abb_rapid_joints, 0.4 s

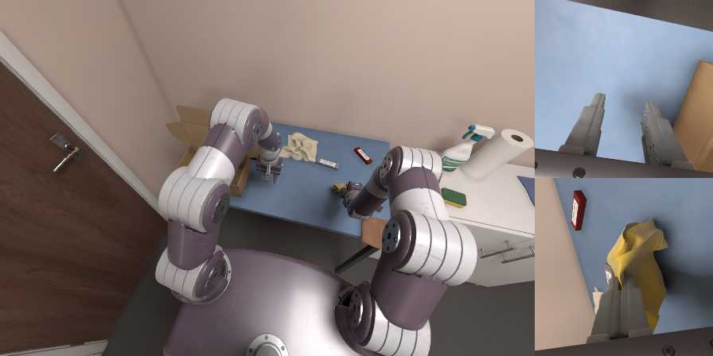R joints 3 38 45 94 -1 -50 -92, 543 -210 896, 79 -3 -61, -61 -1 -79, 4. L joints -8 33 33 81 -1 33 9, 481 127 930, 0 0 -100, 0 100 0, 41. Torso joints 771. Base. Camera 13 17 1635, 55 14 -82, 24 -97 0
T_ROB_R: MoveAbsJ [2.8,38.1,45.3,94.4,-0.8,-50.0,-91.6], vmax, fine, tool0;
T_ROB_R: g_MoveTo 3.6;
T_ROB_L: MoveAbsJ [-8.5,32.8,32.9,80.9,-0.6,33.2,8.7], vmax, fine, tool0;
T_ROB_L: g_MoveTo 41.1;
Set_torso [770.7];
Set_base [0.0,0.0,0.0];

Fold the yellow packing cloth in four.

T_ROB_R: MoveAbsJ [3.3,41.2,54.6,95.7,-1.0,-69.5,-92.2], vmax, fine, tool0;
T_ROB_R: g_MoveTo 0.0;
